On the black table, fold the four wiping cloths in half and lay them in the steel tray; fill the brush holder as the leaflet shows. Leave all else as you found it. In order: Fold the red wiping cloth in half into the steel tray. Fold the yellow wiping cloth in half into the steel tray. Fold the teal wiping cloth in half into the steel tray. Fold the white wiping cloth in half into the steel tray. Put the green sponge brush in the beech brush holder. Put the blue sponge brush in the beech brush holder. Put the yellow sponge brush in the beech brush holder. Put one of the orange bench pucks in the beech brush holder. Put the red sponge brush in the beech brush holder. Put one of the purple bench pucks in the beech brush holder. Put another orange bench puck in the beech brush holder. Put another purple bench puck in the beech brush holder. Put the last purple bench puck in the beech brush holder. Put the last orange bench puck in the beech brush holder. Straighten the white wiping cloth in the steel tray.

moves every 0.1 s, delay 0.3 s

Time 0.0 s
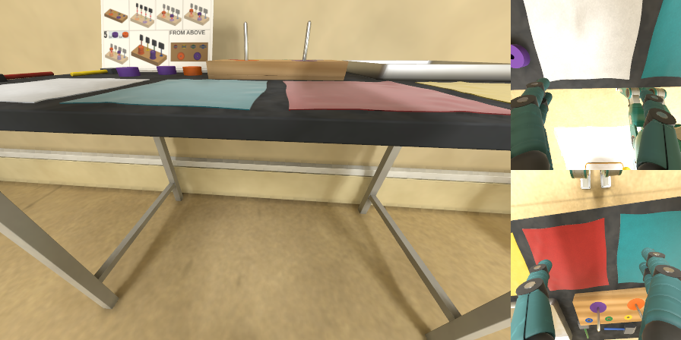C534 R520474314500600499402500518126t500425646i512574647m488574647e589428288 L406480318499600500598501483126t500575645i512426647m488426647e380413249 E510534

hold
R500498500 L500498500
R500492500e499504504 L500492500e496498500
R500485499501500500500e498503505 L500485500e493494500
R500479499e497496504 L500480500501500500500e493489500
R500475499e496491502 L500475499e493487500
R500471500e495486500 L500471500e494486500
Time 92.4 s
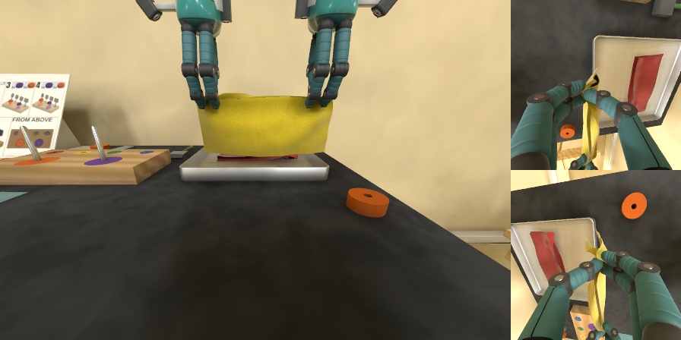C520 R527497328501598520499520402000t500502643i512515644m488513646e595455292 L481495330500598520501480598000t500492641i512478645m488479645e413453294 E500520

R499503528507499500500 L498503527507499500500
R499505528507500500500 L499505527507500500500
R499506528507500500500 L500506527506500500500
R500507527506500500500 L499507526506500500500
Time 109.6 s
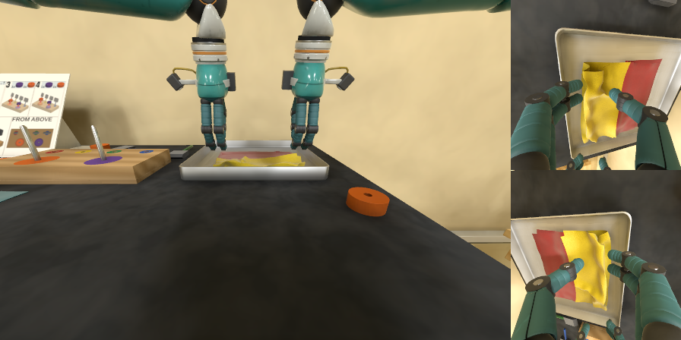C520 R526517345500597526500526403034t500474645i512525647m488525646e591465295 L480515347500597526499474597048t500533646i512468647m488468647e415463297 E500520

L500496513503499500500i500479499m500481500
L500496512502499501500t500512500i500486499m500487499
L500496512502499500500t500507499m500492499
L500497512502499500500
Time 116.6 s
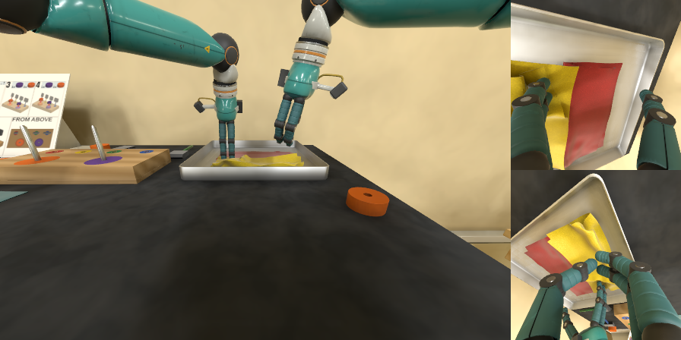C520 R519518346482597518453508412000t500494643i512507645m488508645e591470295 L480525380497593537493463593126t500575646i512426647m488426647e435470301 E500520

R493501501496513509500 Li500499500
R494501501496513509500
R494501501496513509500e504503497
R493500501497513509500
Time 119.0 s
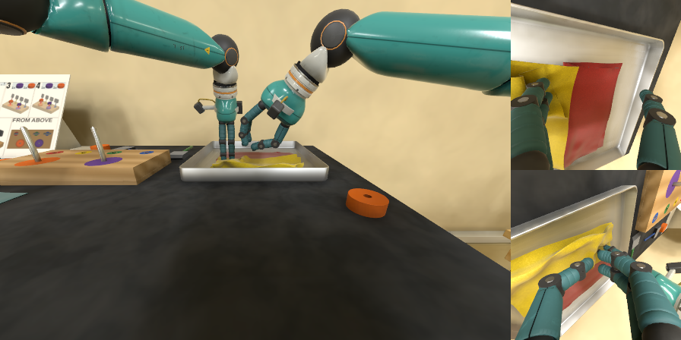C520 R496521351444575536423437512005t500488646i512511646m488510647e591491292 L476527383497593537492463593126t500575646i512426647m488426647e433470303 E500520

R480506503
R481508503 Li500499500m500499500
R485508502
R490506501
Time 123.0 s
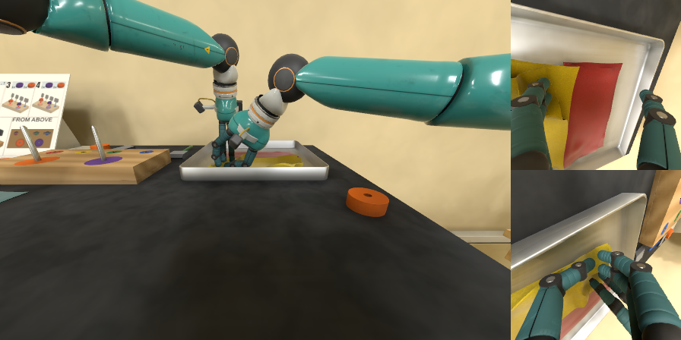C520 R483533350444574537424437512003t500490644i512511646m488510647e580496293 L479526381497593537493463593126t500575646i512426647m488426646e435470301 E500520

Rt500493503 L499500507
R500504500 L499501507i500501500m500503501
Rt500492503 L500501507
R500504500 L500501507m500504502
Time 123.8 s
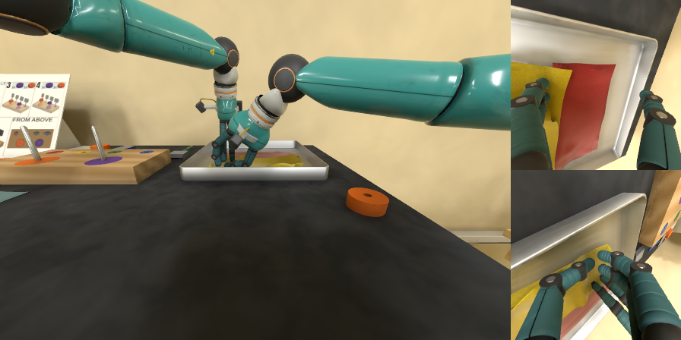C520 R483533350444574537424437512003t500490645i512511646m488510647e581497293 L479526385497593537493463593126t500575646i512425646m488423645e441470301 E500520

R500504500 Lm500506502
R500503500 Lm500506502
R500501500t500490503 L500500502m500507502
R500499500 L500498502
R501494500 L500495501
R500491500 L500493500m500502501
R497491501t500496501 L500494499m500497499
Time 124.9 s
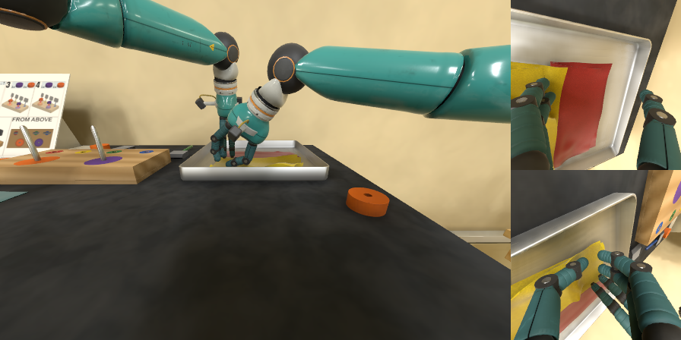C520 R482529350444575536423437512013t500480648i512511646m488510647e579494294 L479523385497593537493463592126t500575646i512426646m488430648e440468301 E500520

R487500503 L500500497
R488500503 L500501497
R488501503 L499501497
R490503503 L499502498
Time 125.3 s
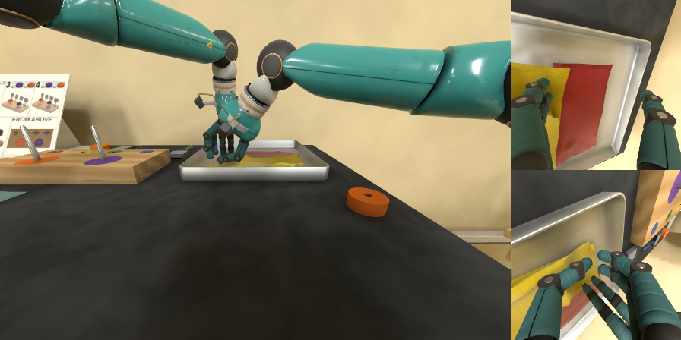C520 R478529351444575536423437512007t500487646i512511646m488510647e575494295 L479523384497593537493462592126t500575646i512426646m488426647e439468301 E500520

R493506502 L499503498
R497507501 L500504499
R499506500 L500503500
R500504500
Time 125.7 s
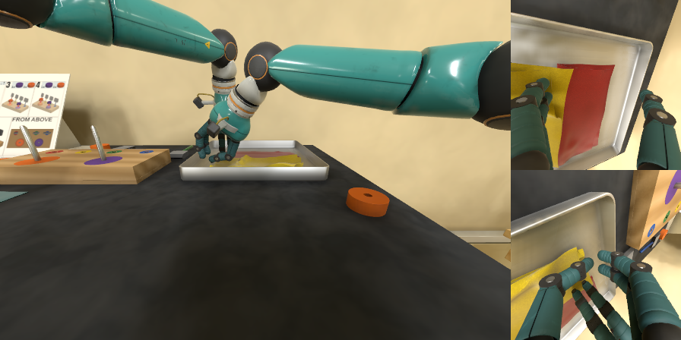C520 R472529352444575536423437512005t500488646i512511646m488510647e570494296 L478523383497593538493462592126t500575646i512426646m488426647e437468301 E500520

L500501500
hold
hold
hold
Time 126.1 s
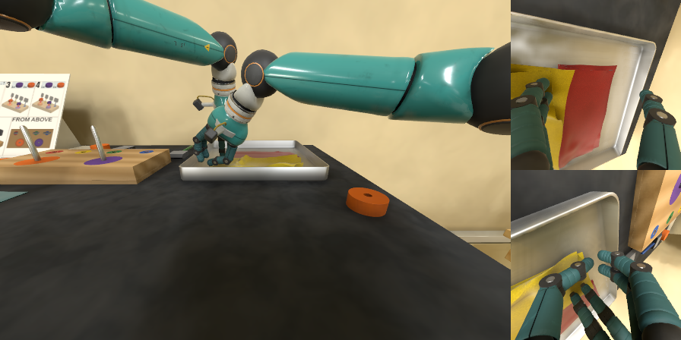C520 R472532353444575536423437512005t500488646i512511646m488510647e569495295 L478524383497593537493462592126t500575646i512426646m488426647e437469301 E500520

R503502501
R505503502
R504504502
R502503501
R501503500
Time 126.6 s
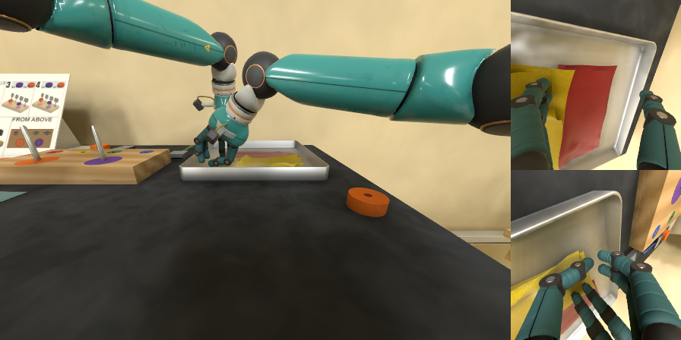C520 R473532353444575536423437512005t500488646i512511646m488510647e570495295 L478524383497593537493462592126t500575646i512426646m488426647e437469301 E500520

R500504500t500499500
R500504500
R500504500
Rt500496501
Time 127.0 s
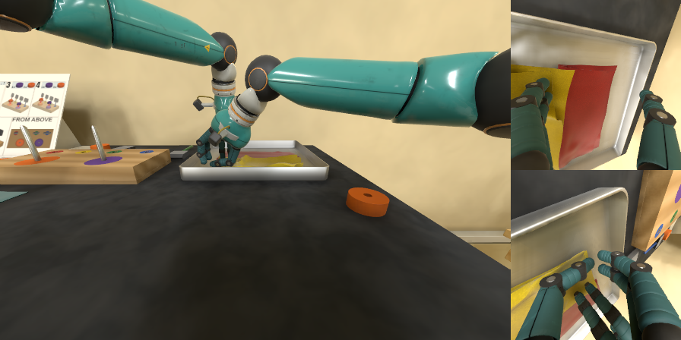C520 R473533353444574537424437512003t500490645i512511646m488510647e570496295 L478524383497593537493462592126t500575646i512426646m488426647e437469301 E500520

hold
R500503500t500494502
hold
Rt500493502
R500504500t500493503
Rt500492503
hold
Rt500491503
Rt500491504 L500501500
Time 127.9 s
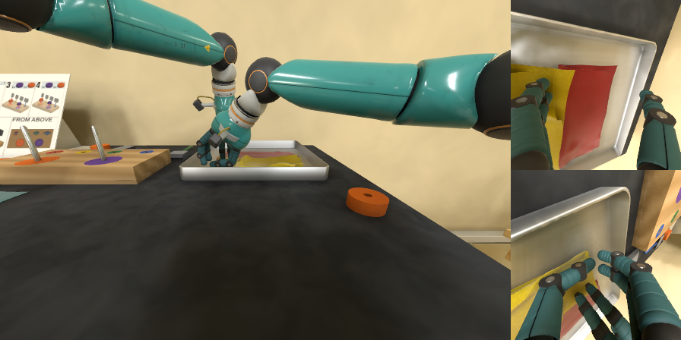C520 R473533353444574537424436512003t500490644i512511646m488510647e570496295 L478524383497593537493462592126t500575646i512426646m488426647e437469301 E500520

R500504500
Rt500490504
L500501501
R500504500 L500502501
Rt500490503 L500502501
Rt500489503 L500501503
L500501505
R501504500 L500501506
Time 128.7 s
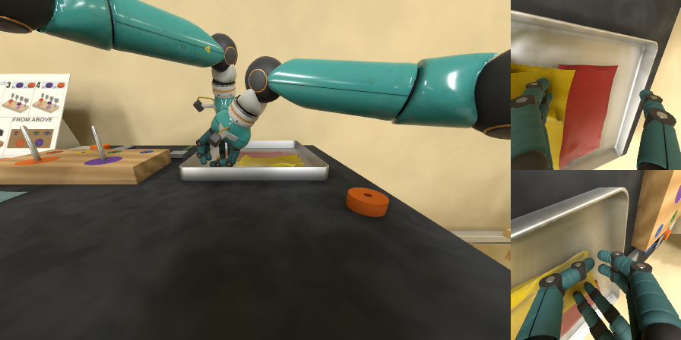C520 R473533353444574537424436512004t500489645i512511646m488510647e570496295 L478525383497593537493462592126t500575646i512426646m488426647e437469301 E500520

Rt500490504 L499501506
L500501506
L500501506
Lm500501500
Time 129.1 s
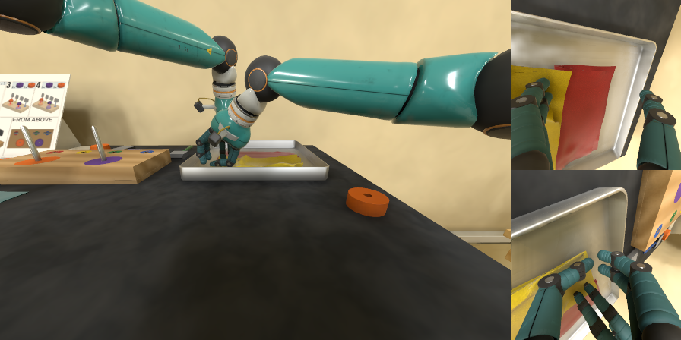C520 R473533353444574537424436512005t500488645i512511646m488510647e570496295 L478525385497593537493463592126t500575646i512426646m488426647e439470301 E500520

L500501502
R501504500
hold
L500500501500500500500
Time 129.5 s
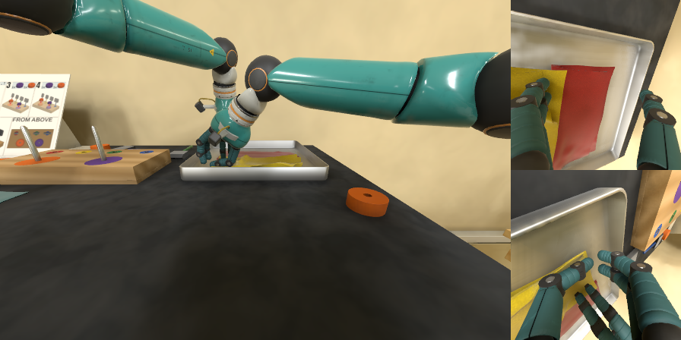C520 R473533353444574537424436512006t500488646i512511646m488510647e570496295 L478526386497593537493463593126t500575646i512426646m488425646e442470301 E500520

Rt500491502 L500498500m500502501
L500496500m500502501
R501504501 L499495497501500500500
Rt500492502 L500495493m500500499
L498497490m500499500
R501504500t500493502 L498499488
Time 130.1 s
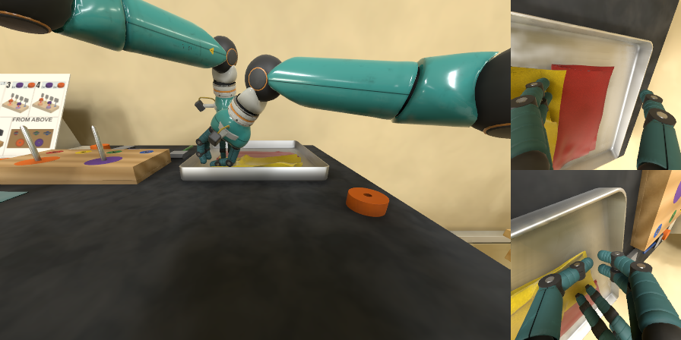C520 R473533353444574537424436512006t500487646i512511646m488510647e570496295 L478525386497593537493463593126t500575646i512426646m488426647e442469301 E500520

L498501488
L499503489
L500504493
Rt500494502 L500505497
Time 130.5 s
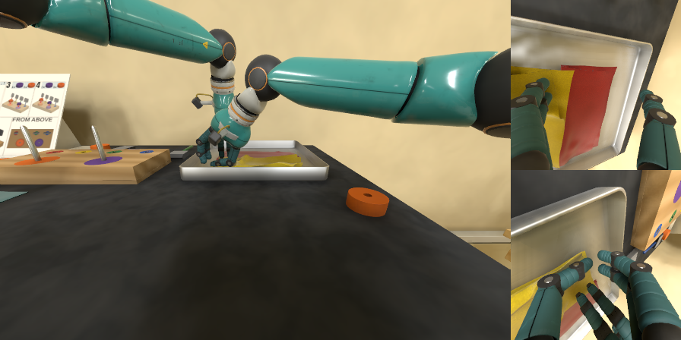C520 R473533353444574537424436512007t500487646i512511646m488510647e570496295 L478523382497592538493462592126t500575646i512426646m488425647e435468301 E500520

hold
hold
Rt500494502 L500500501
hold
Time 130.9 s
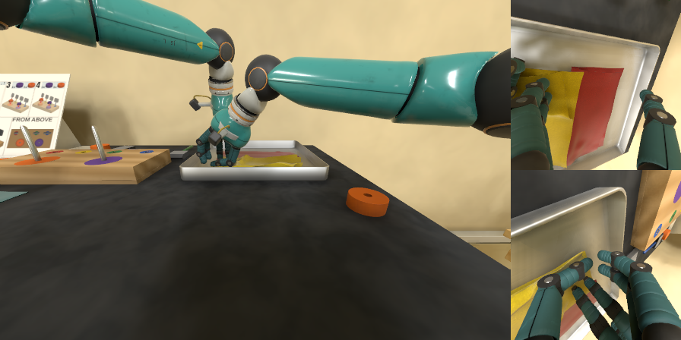C520 R473533353444574537424436512007t500487646i512511646m488510647e570496295 L477524379497592538493462592126t500575646i512426646m488425647e431469301 E500520

Rt500495502
L500501500
L500502500
Rt500495502
R500504500 L500502500
Rt500495502 L500502500
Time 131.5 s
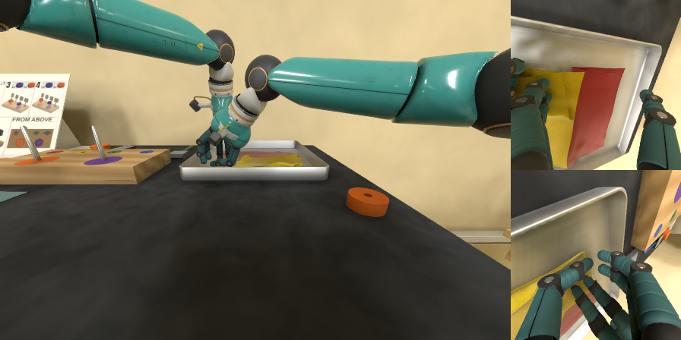C520 R473533353444574537424437512006t500488645i512511646m488510647e570496295 L477525379497593538493462592126t500575646i512426646m488426647e431469301 E500520

L500502501
Rt500495502 L500502504
L500503506
Rt500496502 L500502507m500501500
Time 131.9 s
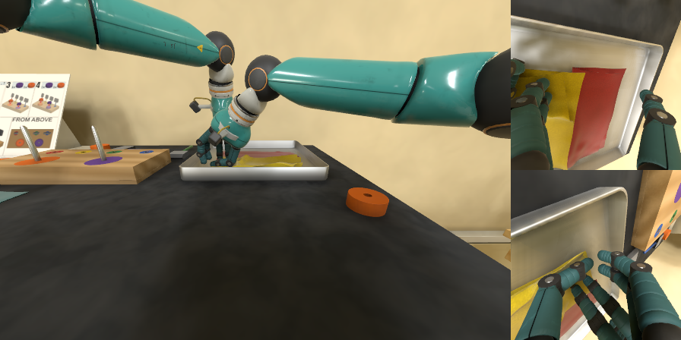C520 R473533353444574537424437512006t500488645i512511646m488510647e570496295 L477525379497593538493462592126t500575646i512426646m488426647e431469301 E500520

L500502508
R500504500 L500502508m500503501
L500501509i500503502m500504501
L499501509i500504502m500505501
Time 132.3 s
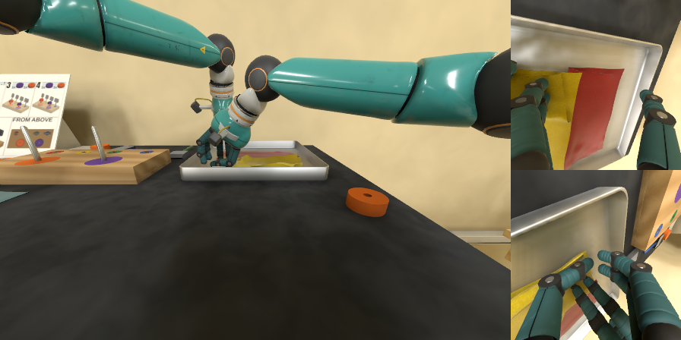C520 R473533353444574537424437512005t500488645i512511646m488510647e570496295 L477526381497593537493463593126t500575646i512424646m488423646e434470301 E500520

L500501509m500505501
L499501508i500506502
L499501508m500502501
Rt500494502 L500501508i500506503
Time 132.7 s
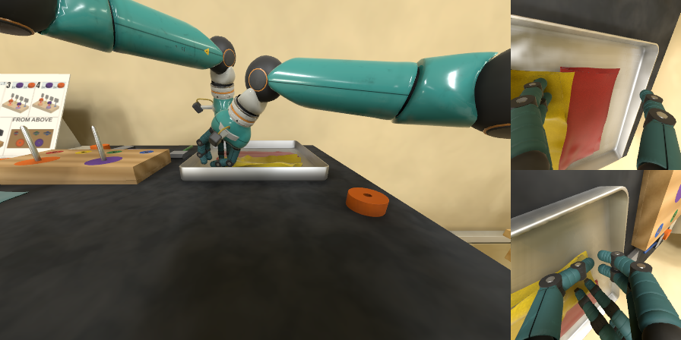C520 R473533353444574537424437512005t500489645i512511646m488510647e570496295 L477526384498593537493463593126t500575646i512423645m488427646e438470301 E500520

L500501509m500500501
L500502508i500505502
L500502508
Li500507502
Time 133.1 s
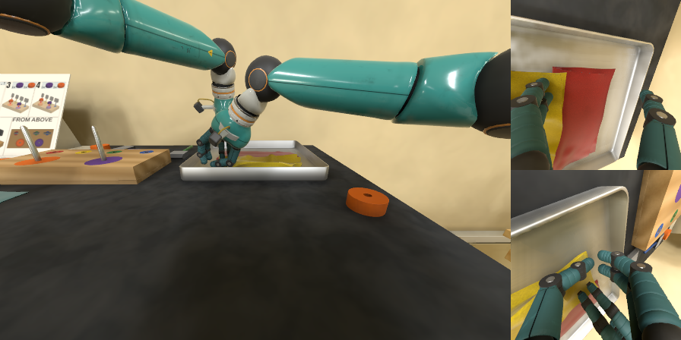C520 R473533353444574537424437512005t500489645i512511646m488510647e570496295 L477526387498593537493463593126t500575646i512425646m488427647e441470301 E500520

hold
hold
R500497499 L499494503i500507503
R502489499t500490501i500504500m500504500 L499486502t500496500i500508501m500507501
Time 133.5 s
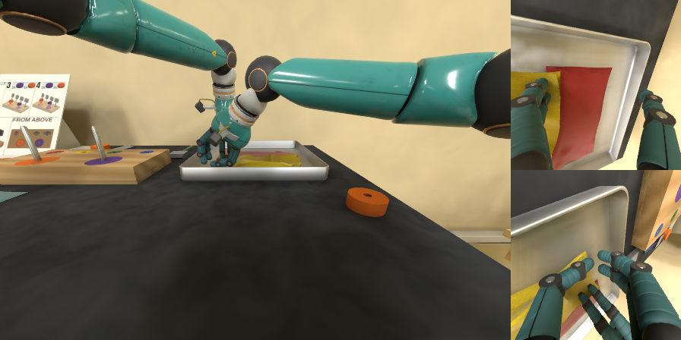C520 R473533353444574537424437512005t500489645i512511646m488510647e570496295 L477526389498593536493463593126t500575646i512425646m488425646e446470301 E500520

R509481498501496497500t500481500i500512500m500513500 L499481500t500488500i500512500m500513500
R516478495502492495500t500480499i500520500m500520500 L500480497
R522482494503489494500t500481499i500524500m500524500 L500484495t500490499i500508498m500509499
R526488493503487492500t500489499 L500489494t500493499i500509499m500510499
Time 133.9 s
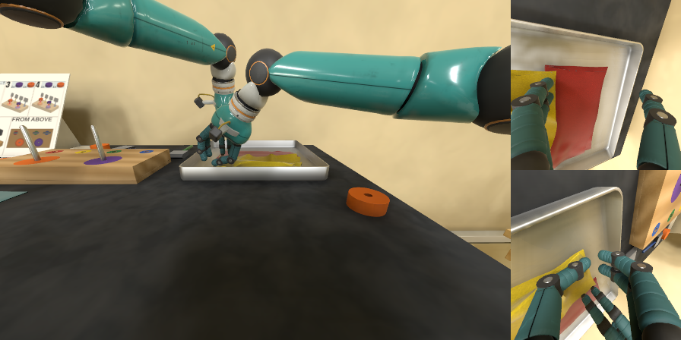C520 R474530353445575536423437512013t500482647i512512647m488512647e571495295 L477522389498593537493463592124t500573646i512432648m488430647e445468301 E500520

R529490493504486491500 L500492494t500494500i500510500m500511500
R529490492504486491500 L499492493t500494500i500512500m500512500
R529491492503486491500 L499492493t500493500i500512500m500512500
R528491492503486491500 L499492494t500492500i500511500m500512500
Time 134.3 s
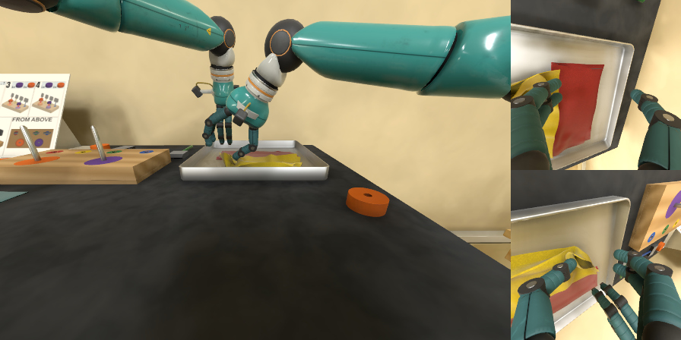C520 R484523350447579530416446495056t500462646i512535647m488535647e578488296 L477515387498593538493462592099t500560645i512444647m488444647e441465301 E500520

R529491493504486491500 L500493494t500492500i500505500m500510500
R528491492504486491500 L500493493t500492500i500505500m500505500
R525491493503486491500 L500493491t500491500i500504500m500504500
R521492494503486491500 L500494489499500500500t500491500i500504500m500502500
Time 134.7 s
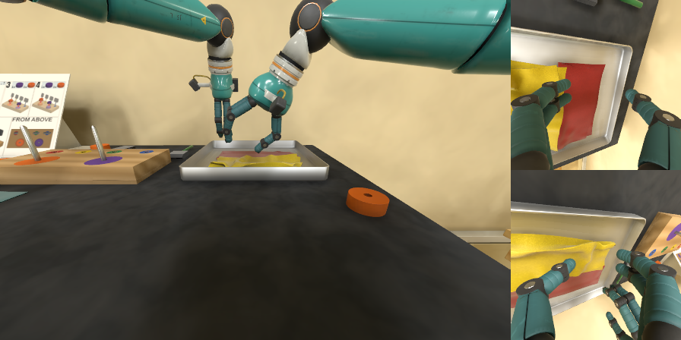C520 R497519346452584524413458473059t500461645i512538646m488537647e587483294 L477512384498592538493462592077t500552645i512457647m488457647e437463301 E500520

R516493496504486491500 L500496485498500500500t500499500i500503500m500505500
R511495496504486491500 L501497482498501500500t500489499i500512499m500511499
R509496496504486491500 L501498480498501500500t500497500i500502500m500502500
R508496497504486491500 L501498479498501500500t500487498i500507499m500506499
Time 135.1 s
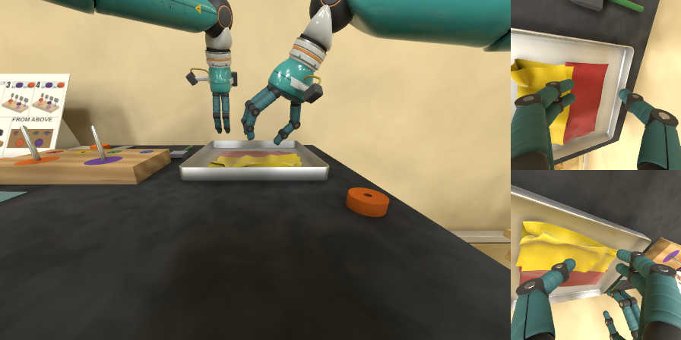C520 R508515343459589520417472453059t500461645i512538646m488537647e593478293 L477509380497593537493463592063t500542646i512461647m488462647e433461301 E500520

R508496497503486491500e498488502 L501498479498501500500t500502500i500495500m500494500
R507496497503486491500e498487502 L501498480498501500500
R507496497504486491500 L501499480498501500500
R508496497504487491500 L501499480498501500500
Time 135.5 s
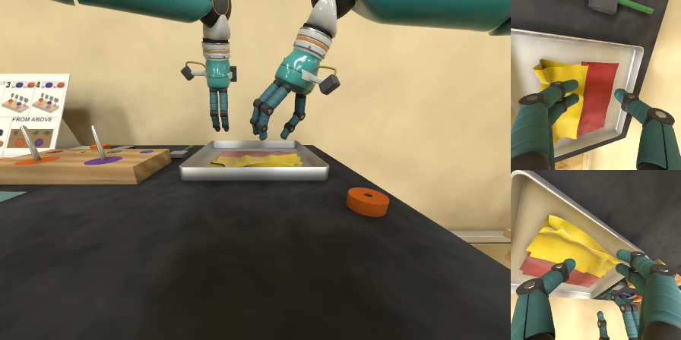C520 R513513341468593516428487432059t500461645i512538646m488537647e593472293 L477507369498594535495465594048t500533645i512468646m488468646e425460299 E500520

R508495497504487491500 L501498479497501500500
R508496496504486491500 L501497479
R508496496504486491500 L501497480498501500500
R508495497504486491500 L501498480498501500500
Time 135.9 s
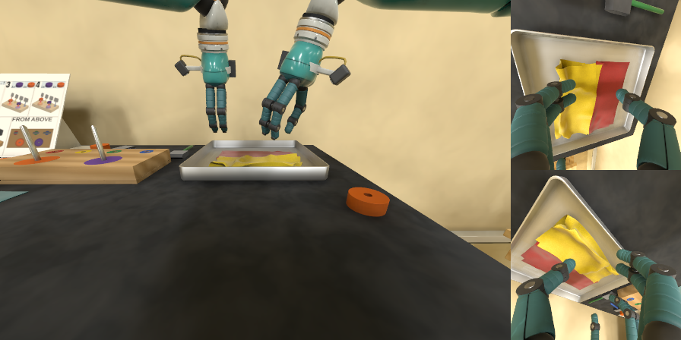C520 R516511340478596516443501418059t500461645i512538646m488537647e593468294 L478506360498595532496468595059t500539645i512463646m488463646e420459298 E500520

R508496497503486491500 L501498480498501499500
R508497496503486491500 L501498480498501499500
R507496496504486491500 L501498479498501500500
R507495496504486492500 L501498479498501501500
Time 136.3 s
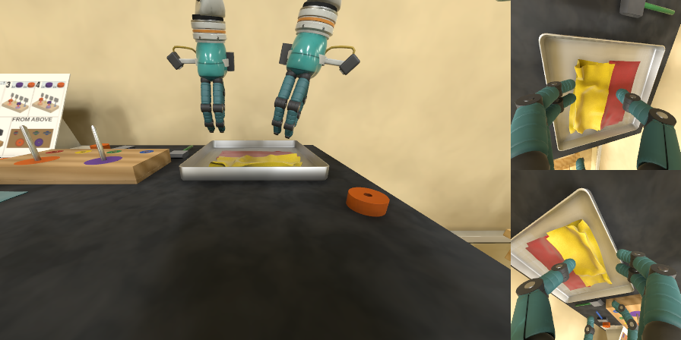C520 R520509339486597518460511409059t500461645i512538646m488537647e593466294 L478505352499595530497470595059t500539645i512463646m488463646e417459297 E500520

R508496497504486492500 L501498480497501500500
R508496497504487491500 L502497481
R506497497503489493500 L501498484498500500500
R504498498502492495500 L500499488
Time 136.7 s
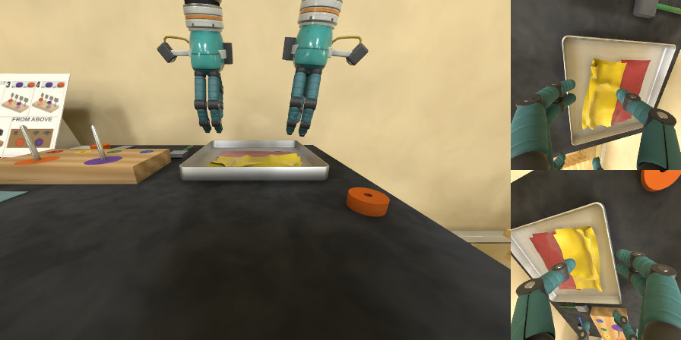C520 R524507337495597522486521403059t500461645i512538646m488537647e593462294 L479504342499596527499473596059t500539645i512463646m488463646e413458296 E500520

R503499499 L500500494
R501499499500499499500
R500500500
hold
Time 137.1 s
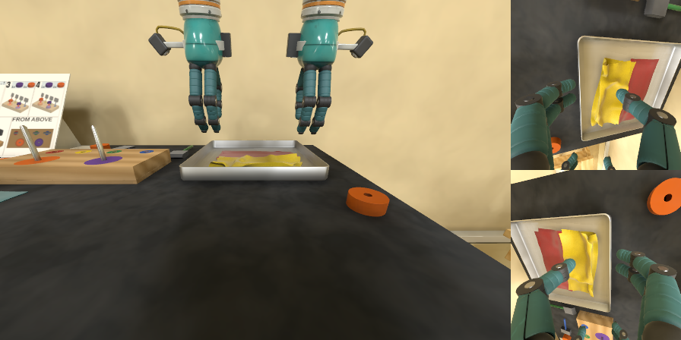C520 R526506336500597525499525403059t500461645i512538646m488537647e594461293 L479503337499597526499474597059t500539645i512463646m488463646e412457295 E500520

R499501499 L500500499
R499503493498500500500 L500503493498501500500
R500506486496500500500 L500506486496501500500
R500509478494500500500 L499510477493500500500
R499512472492500500500 L499512471491500500500
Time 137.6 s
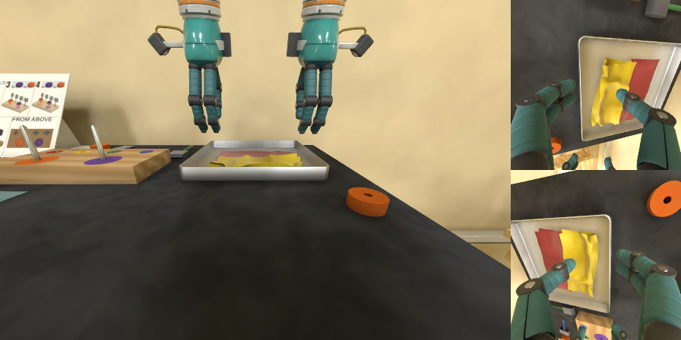C520 R526506336500597525500525403059t500461645i512538646m488537647e594461293 L479504336499597525499475597059t500539645i512463646m488463646e412457295 E500520

R498513469491500500500e504504498 L499513468491500499500
R498513468491500500500 L499513468491500499500
R499513468491500500500 L499513468491500500500
R499513470491500500500 L499514469491500500500
